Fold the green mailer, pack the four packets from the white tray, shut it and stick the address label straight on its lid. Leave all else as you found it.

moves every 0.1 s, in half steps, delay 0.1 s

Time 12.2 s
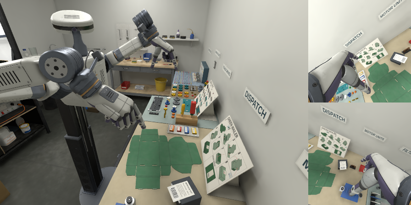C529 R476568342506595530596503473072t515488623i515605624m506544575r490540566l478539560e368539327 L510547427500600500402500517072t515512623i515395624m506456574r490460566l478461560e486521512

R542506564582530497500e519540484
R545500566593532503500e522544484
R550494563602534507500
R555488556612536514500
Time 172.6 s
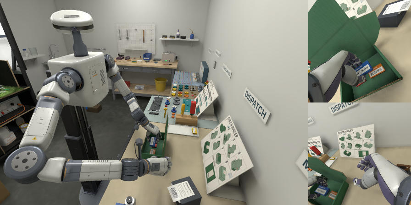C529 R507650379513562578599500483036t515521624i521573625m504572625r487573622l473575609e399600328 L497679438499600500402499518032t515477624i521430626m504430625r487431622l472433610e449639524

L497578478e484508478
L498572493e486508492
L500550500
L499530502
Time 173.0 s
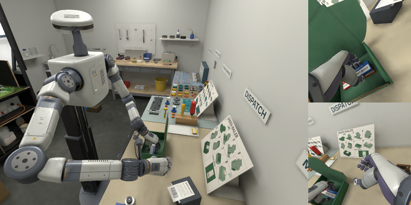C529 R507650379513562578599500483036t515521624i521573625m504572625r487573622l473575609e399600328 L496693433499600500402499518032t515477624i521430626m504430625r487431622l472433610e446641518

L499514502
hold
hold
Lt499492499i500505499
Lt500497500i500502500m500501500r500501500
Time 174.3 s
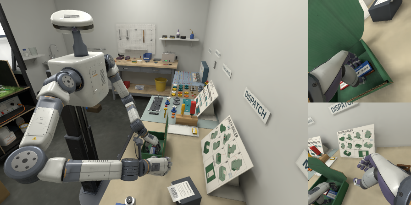C529 R507650379513562578599500483036t515521624i521573625m504572625r487573622l473575609e399600328 L496696434500600500402500518042t515482625i521424626m504425625r487424622l472422610e445641518

L500462500l501500500
L500434500
L501416506
L505418526e519490524
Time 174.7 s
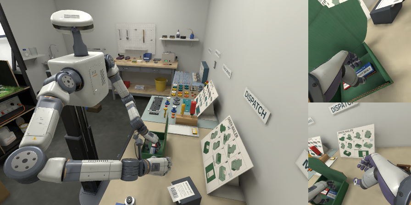C529 R507650379513562578599500483036t515521624i521573625m504572625r487573622l473575609e399600328 L496689433500600500402500518043t515482625i521424626m504425625r487424622l473421610e446641518

L508440553e516488549
L515468584e507488578
L518486606e495484596
L519498617e489480607
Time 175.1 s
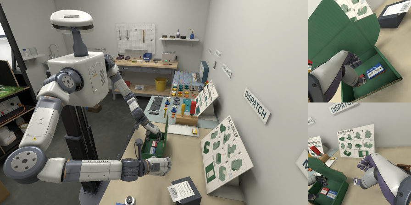C529 R507650378513562578599500483036t515521624i521573625m504572625r487573622l473575609e399600328 L497676442500600500402500518043t515482625i521424626m504425625r487424622l473421610e449639527

L519498617e487472608
L521498618e485466606
L521498616e483458602
L527500613e485454596
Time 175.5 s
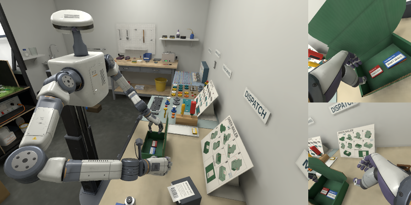C529 R507650379513562578599500483036t515521624i521573625m504572625r487573622l473575609e399600328 L501676466500600500402500518043t515482625i521424626m504425625r487424622l473421610e446634548

L535500606e489450584
L553502600e498450569
L570502590e509452552
L584502581
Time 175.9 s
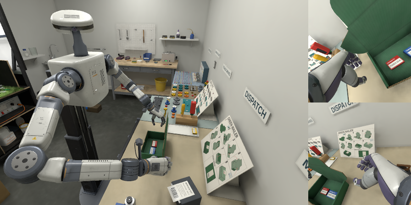C529 R507650379513562578599500483036t515521624i521573625m504572625r487573622l473575609e399600328 L508676487500600500402500518043t515482625i521424626m504425625r487424622l473421610e444624565

L589502575
L595502557500498500500
L600500533
L608498506501498498500
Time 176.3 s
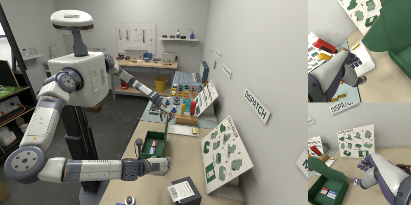C529 R507650379513562578599500483036t515521624i521573625m504572625r487573622l473575609e399600328 L525676502499600500402499517043t515482625i521424626m504425625r487424622l473421610e448617570

L614498488501498498500
L616498479501496498500
L617498478e572492424
L617496478500496500500
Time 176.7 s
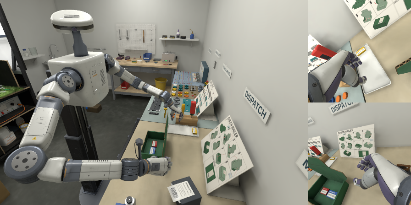C529 R507650379513562578599500483036t515521624i521573625m504572625r487573622l473575609e399600328 L547676502499600500401499516043t515482625i521424626m504425625r487424622l473421610e460618559

L616496479
L614498478501496498500
L611498479
L589496482
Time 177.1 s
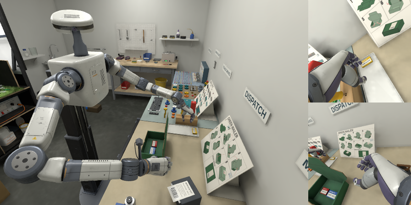C529 R507650379513562578599500483036t515521624i521573625m504572625r487573622l473575609e400600328 L570675498499600500401499514043t515482625i521424626m504425625r487424622l473421610e475614541

L560498487500498497500
L531500496
L511500498
hold
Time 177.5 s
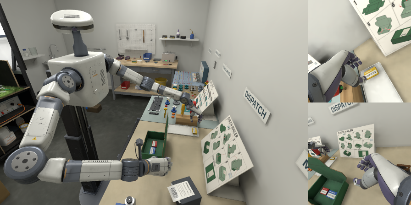C529 R507651378513562578599500483036t515521624i521573625m504572625r487573622l473575609e399600328 L584675495500600500401500512043t515482625i521424626m504425625r487424622l473421610e484607525

hold
hold
R500504500 L500504500
R500516500e500518500 L500516500e502514501
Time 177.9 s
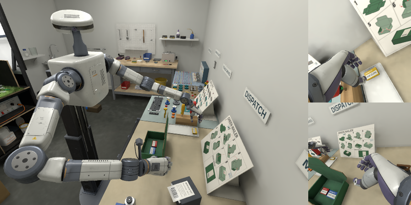C529 R507650379513562578599500483036t515521624i521573625m504572625r487573622l473575609e399600328 L584675495500600500401500512043t515482625i521424626m504425625r487424622l473421610e484607525

R500534500e500534500 L499534502e502532501
R500550500e500548503 L499552502e502544497
R501554498e500550503 L501554498e502542491
R500548500e500546503 L501548498e502540494
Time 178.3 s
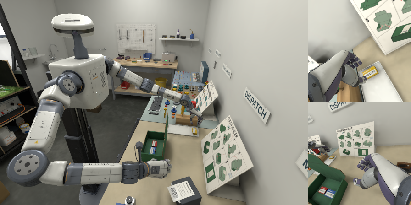C529 R507656379513562578599500483036t515521624i521573625m504572625r487573622l473575609e400605328 L584681495500600500401500512043t515482625i521424626m504425625r487424622l473421610e484612525

R500540500e500540500 L500538500e501540498
R500534500e501536498 L499534502e502538501
R500536500e501536498 L500536500e500538500
R500536500e500538497 L500536500e502540501
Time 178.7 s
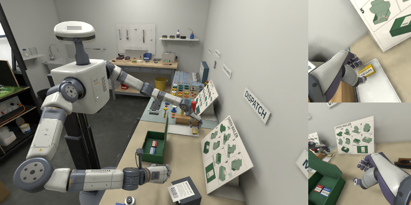C529 R507666379513562578599500483036t515521624i521573625m504572625r487573622l473575609e400616329 L584690495500600500401500512043t515482625i521424626m504425625r487424622l473421610e484622524

R501528498e499532494 L501528498e501540508
hold
hold
hold
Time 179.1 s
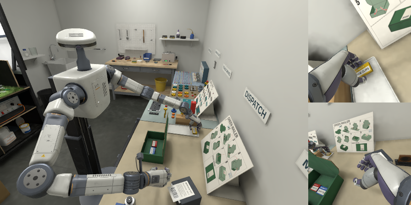C529 R507671378513562578599500483036t515521624i521573625m504572625r487573622l473575609e400620328 L584695495500600500401500512043t515482625i521424626m504425625r487424622l473421610e484627525

hold
hold
L502506501
L503510502502502501500
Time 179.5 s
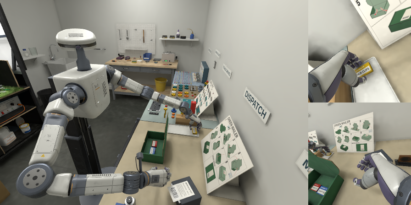C529 R507670379513562578599500483036t515521624i521573625m504572625r487573622l473575609e400619328 L584695495500600500401500512043t515482625i521424626m504425625r487424622l473421610e484627525

R499500502 L503516502
L504520501500502500500
L502520501500502500500
L502514501
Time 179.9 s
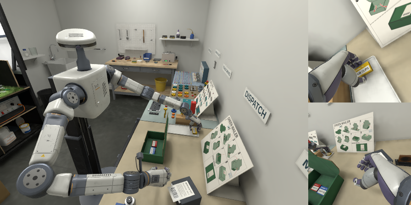C529 R507670379513562578599500483036t515521624i521573625m504572625r487573622l473575609e400619328 L584698496500600500401500513042t515482625i521425626m504425625r487424622l473421610e485626522

L499512502
hold
Lm500498501
Lm500497501
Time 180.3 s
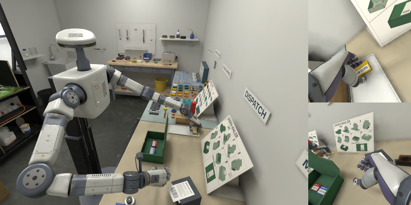C529 R507670379513562578599500483036t515521624i521573625m504572625r487573622l473575609e399619328 L585699496500600500401500514041t515482625i521425626m504426625r487424622l473421610e485626520

hold
Lt500495500i500506500m500504501r500505500l500503500
hold
Lt500495500i500506500m500505500r500505500
Lt500495500i500507500m500506500r500506500l500503500
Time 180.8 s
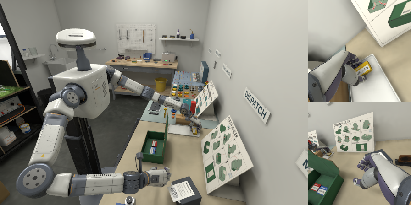C529 R507670379513562578599500483036t515521624i521573625m504572625r487573622l473575609e399619328 L585699495500600500401500514035t515479625i521429626m504429626r487428622l473424610e485626520

Lt500498499i500503499m500501499r500508500l500506500
Lt500494499i500504499m500501499l500509500
Lt500489497i500505498m500501498r500502499
Lt500486497i500506498m500503499r500502499
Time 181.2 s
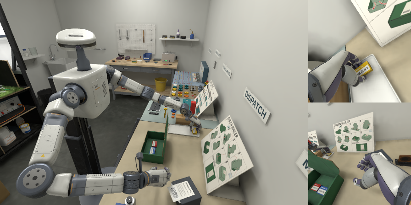C529 R507670379513562578599500483036t515521624i521573625m504572625r487573622l473575609e399619328 L585699495500600500401500514033t516479625i521431626m504431625r487433622l473431610e485626520

L500494500
L500478500t500488498r501501500
L497450500
L490424503r501502499
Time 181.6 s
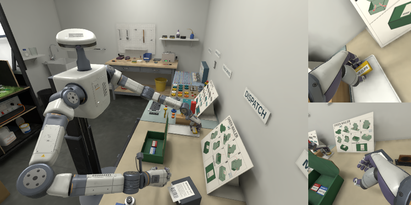C529 R507670379513562578599500483036t515521624i521573625m504572625r487573622l473575609e399619328 L585696495500600501401500514032t516477624i521431625m504431625r487432622l473434610e485626522

L471422506
L439440511499502502500
L410464517
L390478520t499488497r500501500e437524610
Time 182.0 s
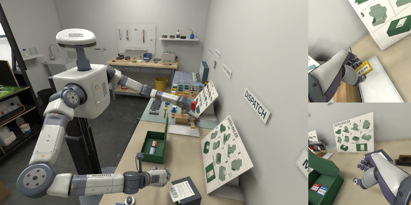C529 R507670379513562578599500483036t515521624i521573625m504572625r487573622l473575609e399619328 L577683497500600501401500515032t516477624i521431625m504431625r488432622l473434610e481628536

L384484521499502502500
L380486520
L380486520499502502500
L383488519499502502500
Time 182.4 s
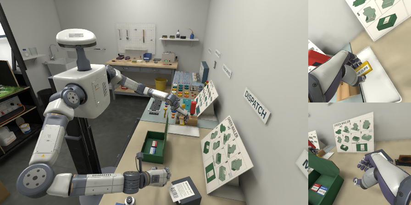C529 R507670379513562578599500483036t515521624i521573625m504572625r487573622l473575609e399620328 L554680501500600500401500515031t515477624i521431625m504431625r488432622l473434610e468632557

L384488518499504502500
L385488513
L389490494e454486548
L398494466
